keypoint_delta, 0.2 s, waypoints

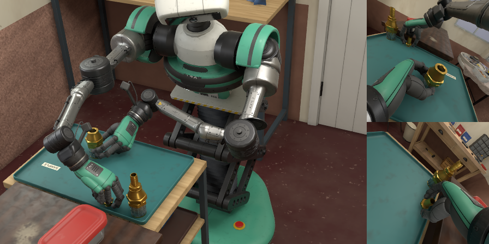R -263 995 1076, -1 100 1, 93 1 -37, 33, tips 15 22 124, 24 70 125, 6 70 125, -10 40 66, -21 39 59. L -319 985 1306, -86 50 -7, -9 -1 100, 33, tips 16 -24 124, 24 -72 125, 6 -72 125, -10 -43 56, -22 -42 51. Base. Camera 1019, -3 57 82, 100 6 0

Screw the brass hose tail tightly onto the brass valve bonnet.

R500500500508500496491500503t501510498i499496499m500496499r500500498l500500500 L500500501501500484499500513t500482495i499509498m500508497r499500499l500500500 B500500500
